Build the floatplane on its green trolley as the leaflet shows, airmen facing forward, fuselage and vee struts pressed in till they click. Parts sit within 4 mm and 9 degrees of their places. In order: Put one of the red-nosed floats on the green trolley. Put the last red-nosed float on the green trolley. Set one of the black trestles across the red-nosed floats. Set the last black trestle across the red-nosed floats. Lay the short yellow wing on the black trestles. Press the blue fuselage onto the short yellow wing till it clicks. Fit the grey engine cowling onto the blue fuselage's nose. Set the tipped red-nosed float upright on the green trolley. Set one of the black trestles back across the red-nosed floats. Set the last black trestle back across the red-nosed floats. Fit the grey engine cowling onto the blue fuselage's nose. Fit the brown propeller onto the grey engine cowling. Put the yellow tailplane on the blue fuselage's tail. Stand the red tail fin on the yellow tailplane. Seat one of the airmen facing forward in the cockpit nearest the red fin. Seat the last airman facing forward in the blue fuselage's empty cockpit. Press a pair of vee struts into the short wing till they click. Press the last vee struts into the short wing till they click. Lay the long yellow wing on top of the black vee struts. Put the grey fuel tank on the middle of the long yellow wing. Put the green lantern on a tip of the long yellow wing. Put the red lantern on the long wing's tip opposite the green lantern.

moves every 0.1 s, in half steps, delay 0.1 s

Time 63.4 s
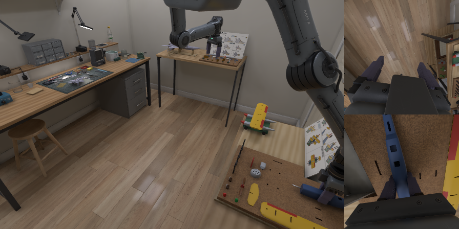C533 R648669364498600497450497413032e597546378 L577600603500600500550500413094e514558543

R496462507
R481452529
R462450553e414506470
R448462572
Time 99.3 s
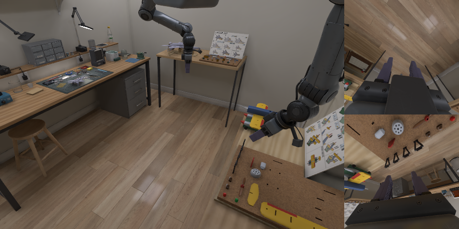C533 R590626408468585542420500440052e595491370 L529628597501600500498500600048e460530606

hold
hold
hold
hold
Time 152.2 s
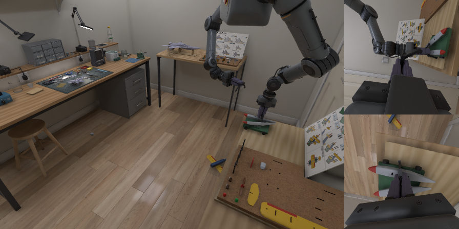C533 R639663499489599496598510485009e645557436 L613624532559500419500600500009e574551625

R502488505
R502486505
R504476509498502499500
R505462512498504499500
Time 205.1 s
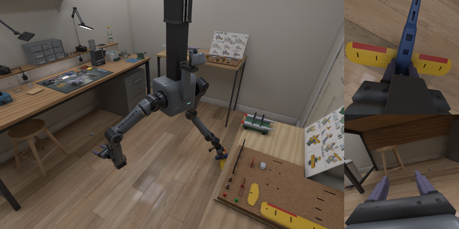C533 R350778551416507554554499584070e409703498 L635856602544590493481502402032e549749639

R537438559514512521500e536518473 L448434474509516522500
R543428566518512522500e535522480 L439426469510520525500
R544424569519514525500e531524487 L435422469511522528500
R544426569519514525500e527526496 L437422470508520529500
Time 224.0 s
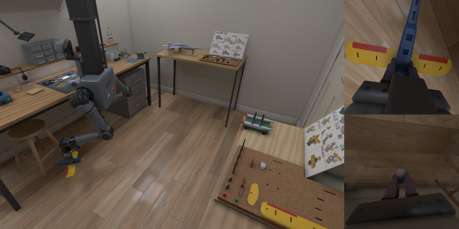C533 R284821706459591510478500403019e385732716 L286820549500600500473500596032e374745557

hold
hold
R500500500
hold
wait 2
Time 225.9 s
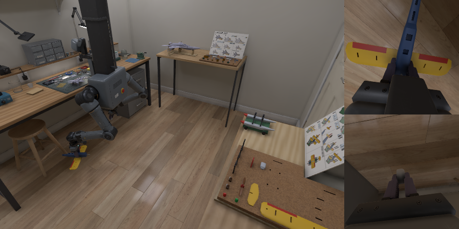C533 R330820723462591519454500411019e433731708 L294820570500600500497500600032e381745557

B460489435
B458488432
B457487429
B455487427
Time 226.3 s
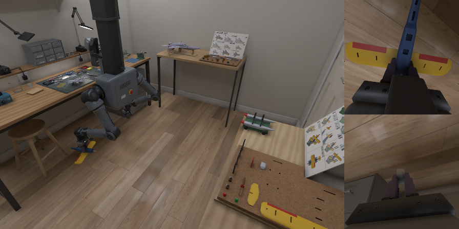C533 R371820729467591526438500422019e468731694 L304820586500600500517500599032e387745556

B453487424
B452487421
B451486419
B451486418
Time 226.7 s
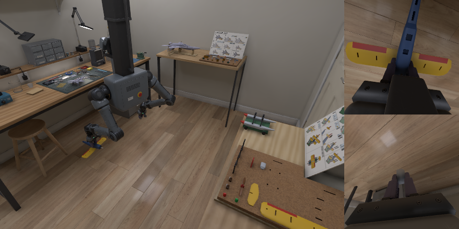C533 R419820725474591534421500439019e505731668 L321820602500600500540500592032e394745553

B450486418
B449486417
B449486417
B449486417
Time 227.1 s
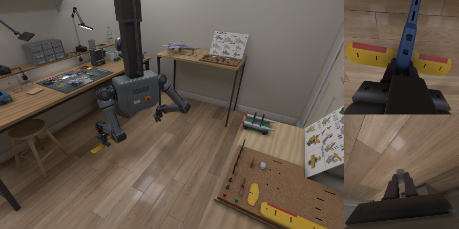C533 R468820708484591539408500461019e537731631 L342820614500600500562500579032e400745548

B450486417
B450486418
B451486419
B452487421
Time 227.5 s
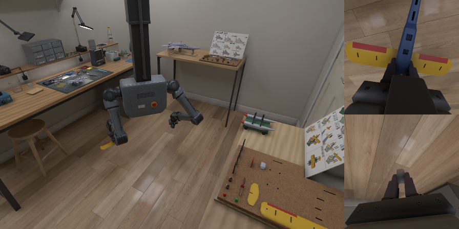C533 R512820679494591542401500486019e558731587 L366820620500600500580500560032e405745542

B453487423
B454487426
B456487428
B458488431
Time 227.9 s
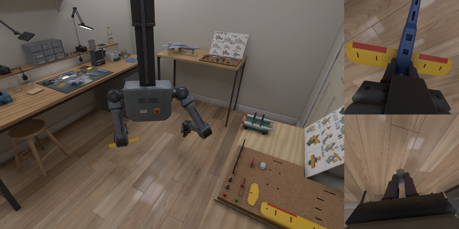C533 R548820638506591542401500513019e568731531 L391820620500600500593500537032e408745533

B461488434
B463489438
B465489443
B467490447
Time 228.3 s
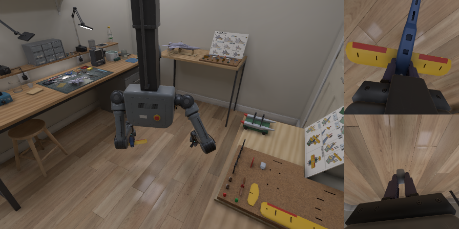C533 R565820606513591540405500530019e567731503 L408820616500600500598500520032e409745529

B470491450
B473492455
B476492461
B479493466
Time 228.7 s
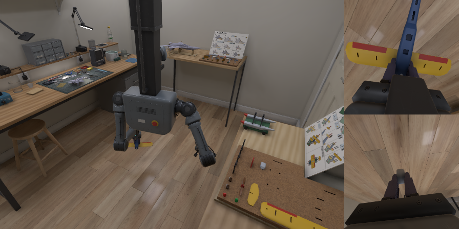C533 R575820575519591538411500545019e561731474 L421820610500600500600500504032e409745524

R500500504 B483494471
B486495476
B489496481
B492497487
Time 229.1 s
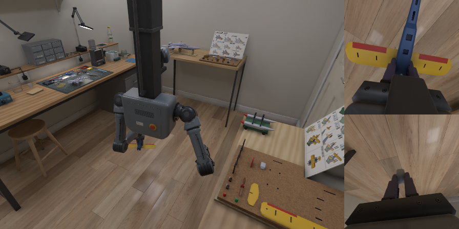C533 R578820557523591536415500553019e555731457 L429820606500600500600500495032e409744521

B496499493
hold
hold
hold
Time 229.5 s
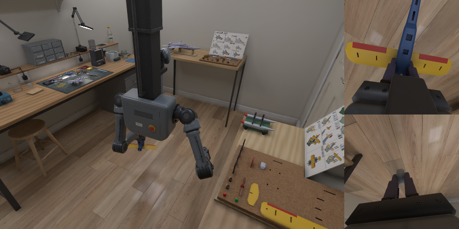C533 R579820552523591535416500555019e553731452 L431820605500600500600500492032e408744520

hold
hold
hold
hold
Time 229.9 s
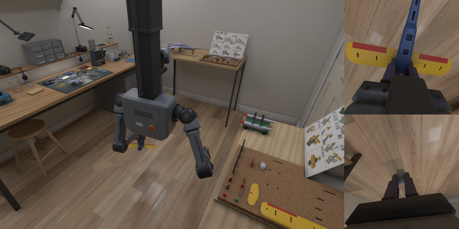C533 R579820552524591535416500555019e553731453 L431820605500600500600500492032e408744520

hold
hold
R500498500 L500496500
R501492498e500492500 L501492498e500492500
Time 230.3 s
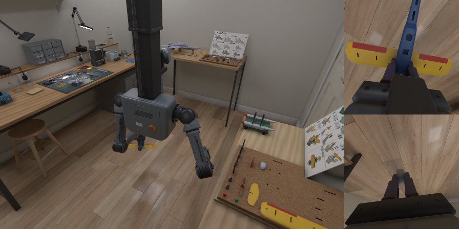C533 R579820552523591535416500555019e553731452 L431820606500600500600500492032e408744520

R501484498e500484500 L501486498e500484500
R500478500e500478500 L500480500e500478500
R499474502e500474500 L499474502e500472500
R499468502e499466502 L499466502e500466500
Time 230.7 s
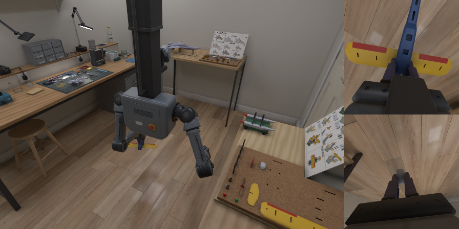C533 R579817552523591535416500555019e553728452 L431817605500600500600500492032e408741520

R500462500e500462500 L500460500e500460500
R500456500e501458498 L500456500e500460500
R500452500e501458498 L500452500e498460499
R500452500e501458498 L502450501e498460499
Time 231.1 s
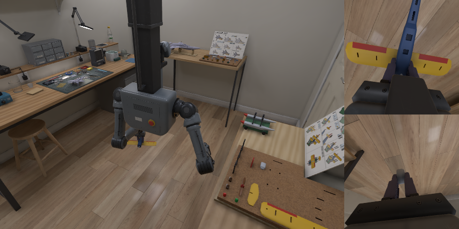C533 R579808552523591535416500555019e553719452 L431808605500600500600500492032e408733520

R500458500e500460500 L500458500e500460500
R502460501e500460500 L500460500e500460500
R502460501e500460500 L500460500e500460500
R500460500e500460500 L500460500e500460500
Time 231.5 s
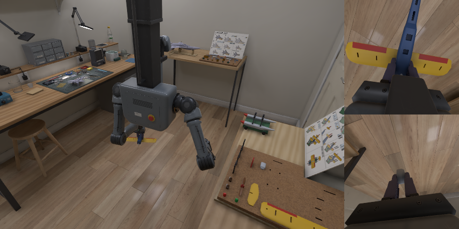C533 R579798552523591535416500555019e553710452 L431798605500600500600500492032e408724520

R500460500e500460500 L500460500e500460500
R500462500e500460500 L500462500e500460500
R500460500e500460500 L499460502e500460500
R500462500e500460500 L500460500e500460500
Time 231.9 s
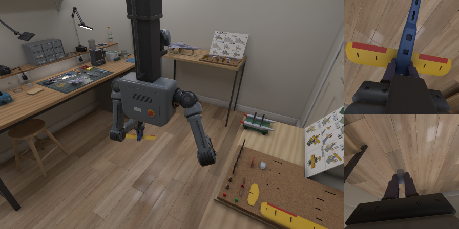C533 R579789552523591535416500555019e553701452 L431789605500600500600500492032e408715520

R500460500e500460500 L500458500e500460500
R500460500e500460500 L500460500e500460500
R500462500e500460500 L500462500e500460500
R500458500e500460500 L500458500e500460500
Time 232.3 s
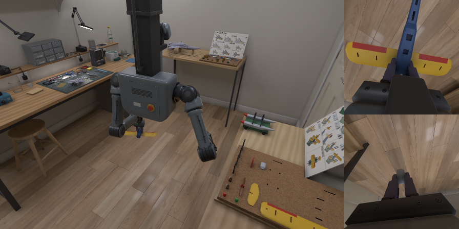C533 R579780552523591535416500555019e553692452 L431780605500600500600500492032e408706520

R500458500e500460500 L500458500e500460500
R500460500e500460500 L500460500e498460499
R500462500e500462500 L500462500e500460500
R500462500e500462500 L497462501e500460500
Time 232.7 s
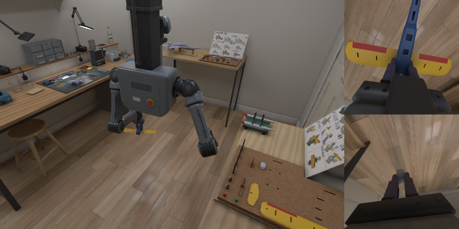C533 R579770552523591535416500555019e553681452 L431770605500600500600500492032e408695520

R500462500e500462500 L500462500e500460500
R499462502e500462500 L500462500e500460500
R500458500e500460500 L502458501e500460500
R500460500e500460500 L500458500e500460500
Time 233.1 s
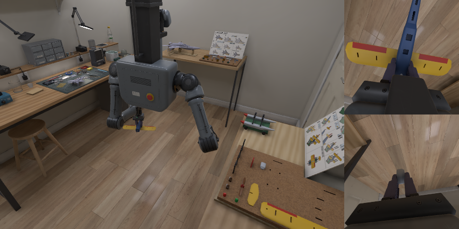C533 R579762552523591535416500555019e553674452 L431762605500600500600500492032e408688520

R500462500e500460500 L500462500e502460501
R500460500e500460500 L500460500e500460500
R500460500e500460500 L500460500e500460500
R500460500e500460500 L500460500e500460500
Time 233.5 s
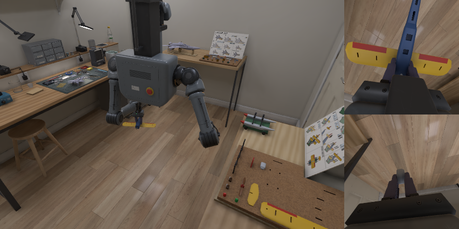C533 R579753552523591535416500555019e553665452 L431753605500600500600500492032e408679520

R500460500e500460500 L500458500e500460500
R500460500e500460500 L500458500e498460499
R500460500e500460500 L500460500e500460500
R500462500e500460500 L500462500e500460500
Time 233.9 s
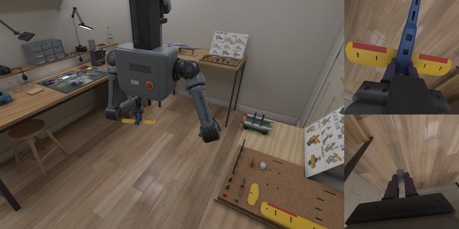C533 R579744552523591535416500555019e553656452 L431744605500600500600500492032e408670520

R500460500e500460500 L500460500e500460500
R500460500e500460500 L500460500e500460500
R500458500e500460500 L500458500e500460500
R500462500e500460500 L500460500e500460500
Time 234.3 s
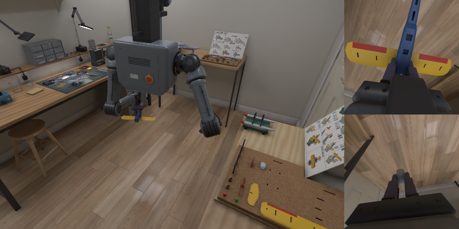C533 R579734552523591535416500555019e553645452 L431734605500600500600500492032e408659520

R500462500e500460500 L500462500e500460500
R500460500e500460500 L499460502e500460500
R500462500e500460500 L500462500e502460501
R500468500e501462503 L500468500e502460501
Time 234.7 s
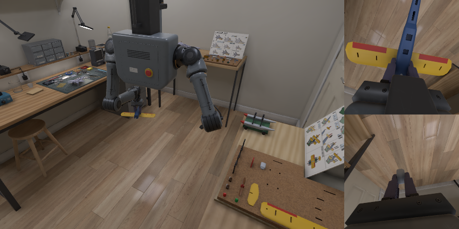C533 R579726552523591535416500555019e553639452 L431726605500600500600500492032e408653520

R500474500e500468504 L502474501e502466501
R499480502e499478502 L499480502e502476501
R499488502e500488500 L500486500e500486500
R500494500
